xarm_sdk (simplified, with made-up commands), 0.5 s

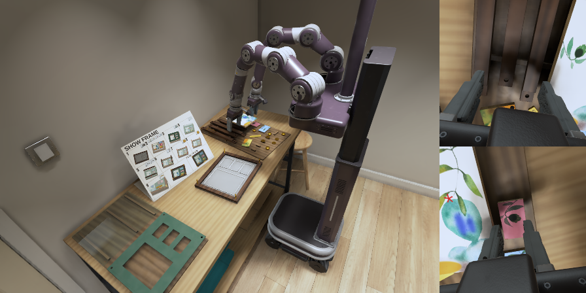R 468 -129 91, 11 -2 -99, -17 -99 0, 29. L 503 59 92, 14 -1 -99, -17 -99 -1, 75. Base. Camera -174 1091 870, 49 -63 -60, -83 -56 -9
right.set_servo_cartesian([467.9, -128.8, 91.2, 179.8, -6.5, -9.5])
right.set_gripper_position(266)
left.set_servo_cartesian([503.0, 59.3, 91.9, -179.3, -7.8, -9.8])
left.set_gripper_position(680)
base.move(0.0, 0.0, 0.0)

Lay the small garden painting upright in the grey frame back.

right.set_servo_cartesian([470.1, -125.5, 91.8, 180.9, -7.0, -9.5])
right.set_gripper_position(291)
left.set_servo_cartesian([502.8, 54.5, 92.3, -180.0, -7.7, -9.8])
left.set_gripper_position(704)
base.move(-22.1, 45.4, 3.5)
